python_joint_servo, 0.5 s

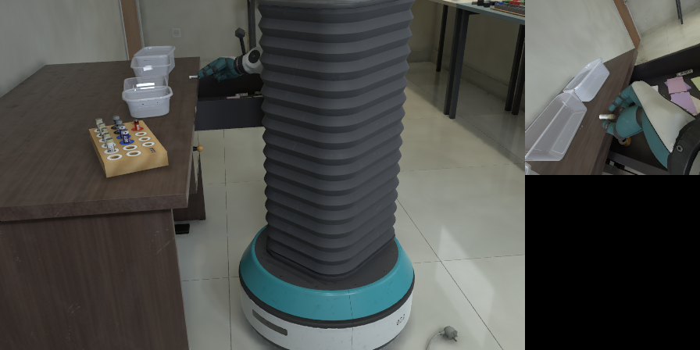R joints -55 18 90 -73 -70 -136, 43 -495 748, 73 -59 -34, -63 -78 -1, 12, tips 15 26 124, 16 63 125, 6 44 73, -10 40 66, -21 39 59. Torso joints 343. Base. Camera 1106 797 1141, -65 -63 -42, -68 73 -3
arm.servo_j([-0.962, 0.321, 1.576, -1.275, -1.225, -2.377])
arm.gripper.move(0.012)
arm.move_thumb(0.015, 0.026, 0.124)
arm.move_index(0.016, 0.063, 0.125)
arm.move_middle(0.006, 0.044, 0.073)
arm.move_ring(-0.010, 0.040, 0.066)
arm.move_little(-0.021, 0.039, 0.059)
torso.move(0.343)
base.move(0.000, 0.000, 0.000)

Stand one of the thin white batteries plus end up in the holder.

arm.servo_j([-0.937, 0.313, 1.531, -1.289, -1.210, -2.368])
arm.gripper.move(0.009)
arm.move_thumb(0.015, 0.030, 0.124)
arm.move_index(0.015, 0.064, 0.125)
arm.move_middle(0.007, 0.044, 0.074)
arm.move_little(-0.021, 0.040, 0.060)
